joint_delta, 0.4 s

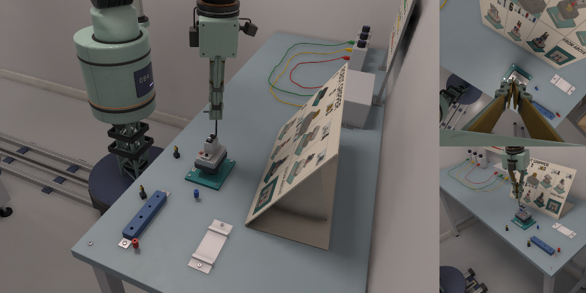R joints 32 32 109 0 39 121, 633 -380 185, 0 0 -100, 45 -89 0, 3. Torso joints 159. Camera 928 -1038 629, -31 73 -61, 91 41 2

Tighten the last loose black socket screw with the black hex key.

R501500500500499119497
